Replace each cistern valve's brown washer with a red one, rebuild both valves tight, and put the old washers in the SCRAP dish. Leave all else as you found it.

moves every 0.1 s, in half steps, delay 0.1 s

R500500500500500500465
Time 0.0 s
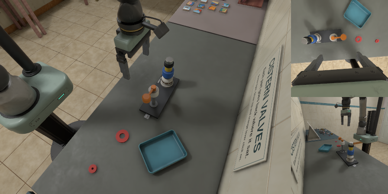C556 R487594343500600500452500412110e399514345

R508504507500504500500
R518512519500508500500
R532522536500514500500
R545530550500522500500
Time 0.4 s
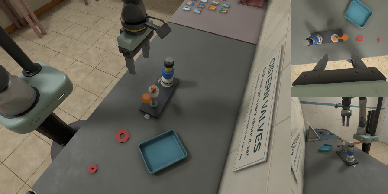C556 R491596347500600500446500416075e403516347

R555534560500526500500
R558538563500528500500
R558540563500528498500
R559540565500528498500
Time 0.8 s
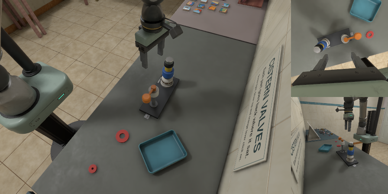C556 R502603359499600500432499427075e412523352

R556536564502528500500
R554536560502526500500
R545530548500522498500
R532522536500516498500
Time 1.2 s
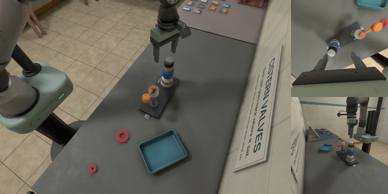C556 R514611372500600500418500442075e424536360

R519512521
R508504509500502500500
R502500502
hold
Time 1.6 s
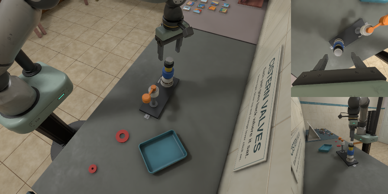C556 R517613376500600500415500447075e428542363

hold
R500500500
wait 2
R502518502
R505538503500500500480
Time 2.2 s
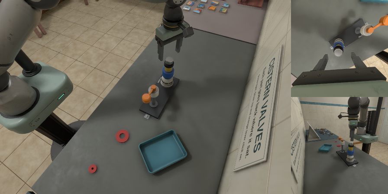C556 R517615376500600500415500447075e429542363

R505546503
R502538502
R500524502
R500510502
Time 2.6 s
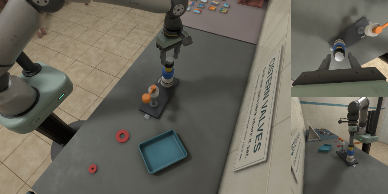C556 R518623377500600500415500447055e431545363

R500502500
hold
hold
R500498500500500500460
R500498500500500500460
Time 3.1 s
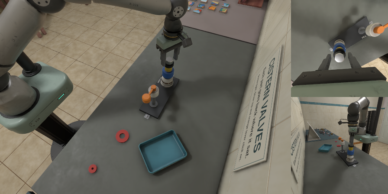C556 R518623377500600500415500447055e431545363

R500500500500500500460
R500500500500500500468
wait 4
R500490500
R498478500500502500500
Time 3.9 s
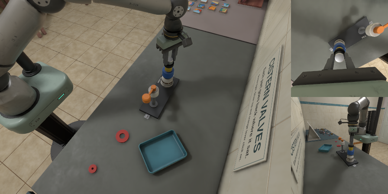C556 R518623377500600500415500447032e431545363

R496464501500508500500
R491468504500514500500
R473486516500522500500
R452504526500530500500
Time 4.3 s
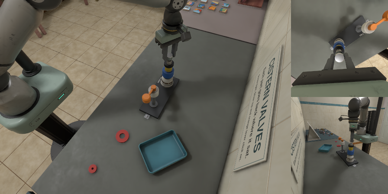C556 R515617378500600500410500456032e427541364

R447532530500534500500
R454558526500534500500
R460574523500534500500
R463582520500534500500
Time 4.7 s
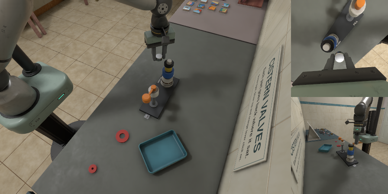C556 R506625384500600500403500477032e422537368

R465586520500536500500
R467586519500534500500
R467584519500534500500
R468582515500534500500
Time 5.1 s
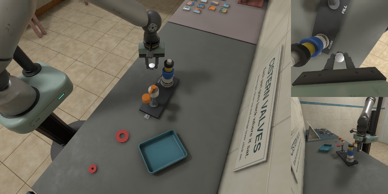C556 R498644388500600500400500503032e421539374

R478576513500530500500e507528531
R487564507500524500500e509530525
R495548503500514500500e511524514
R498532500502506500500e509516506
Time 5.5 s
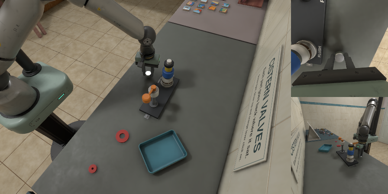C556 R494661390500600499403500525032e423546381

R500516502e505508503
R500506500500500500519e502504500
hold
R500502500
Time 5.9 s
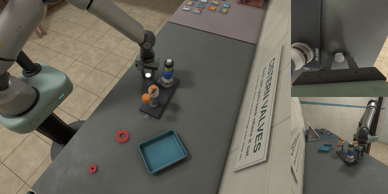C556 R494663390500600500403500526051e424547381

hold
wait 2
R500478500500508500500
R502452500500516500500
R505424497500522500500
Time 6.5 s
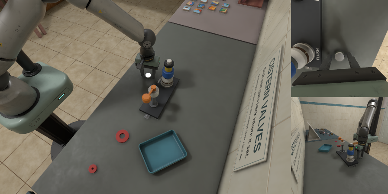C556 R494658390500600500405500531051e422545381

R511406494500528500518
R518396490500532500500
R524394487500532500500
R529396484500532500500
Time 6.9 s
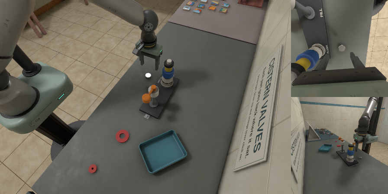C556 R498636388500600500415500552069e417537379

R533398483500534500500
R539408480498536502500
R548424474500536502500
R560462465500536500500
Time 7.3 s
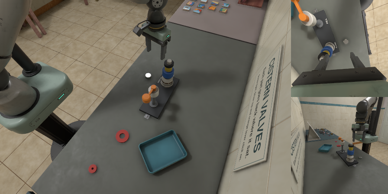C556 R506616383500600500432500573069e419537376

R568500461500536500500
R555540472500532500500
R533562483500526500500
R513556493500516498500
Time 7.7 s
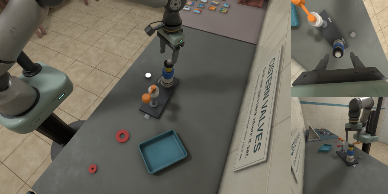C556 R517620377499600500449500586069e427546373

R504540497500508498500
R500520500
hold
hold
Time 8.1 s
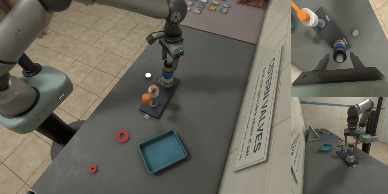C556 R518627377500600500454500589069e430550374

hold
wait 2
R498500502500500500460
R498500502500500500460
R500500500500500500460
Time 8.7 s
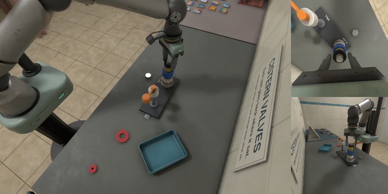C556 R518627377500600500454500589042e429550374

R500500500500500500490
R500500500500500500490
R500500500500500500490
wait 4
R500500500500456500500
R500500500500410500500
R500500500500392500500
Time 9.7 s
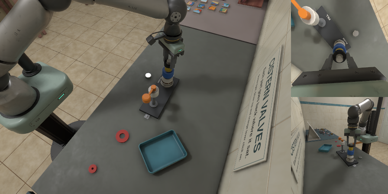C556 R518627377500600500444500583042e430549374

R500498500500392500500
R500498500500394500500
R500498500500394500500
R500498500500394500500
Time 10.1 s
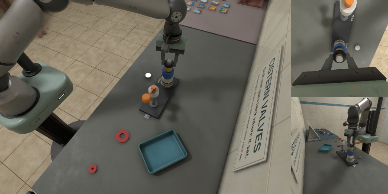C556 R518627377500600500400500506042e430547367

R500498500500392500500
R500498500500394500500
R500498500500394500500e503496485
R500498500500394500500
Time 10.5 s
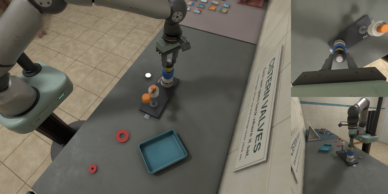C556 R518627377500600500426500432042e431546363

R500498500500394500500
R500498500500394500500
R500496500500392500500
R500496500500394500500
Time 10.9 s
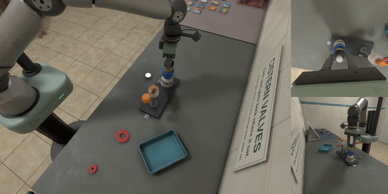C556 R518627377500600500498500400042e432545358

R500496500500394500500
R500496500500394500500
R500496500500394500500
R500496500500394500500
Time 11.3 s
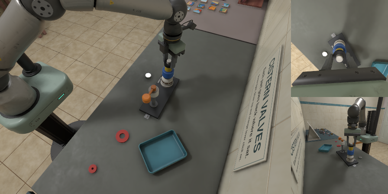C556 R518627377500600500571500429042e434546353

R500496500500392500500
R500496500500394500500
R500496500500394500500
R500494500500394500500
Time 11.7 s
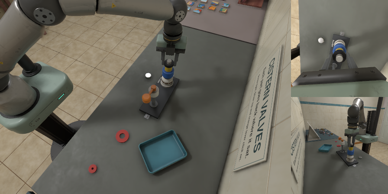C556 R518627377500600500600500503042e435547349

R500494500500394500500
R500494500500394500500
R500494500500392500500
R500494500500392500500
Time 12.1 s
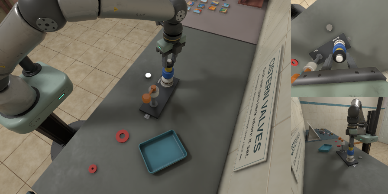C556 R518627377500600500567500574042e436548344

R500494500500402500500
R500494500500438500500
hold
hold
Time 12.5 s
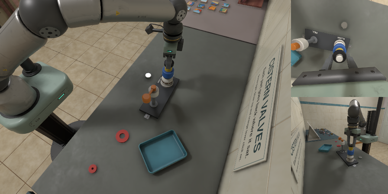C556 R518626377500600500516500599042e437549342

hold
R500494500500500500510
hold
hold
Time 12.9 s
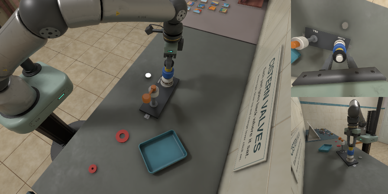C556 R518625377500600500515500599052e437549342

hold
R500504500500524500500
R500502500500568500500
R498500500500596500500
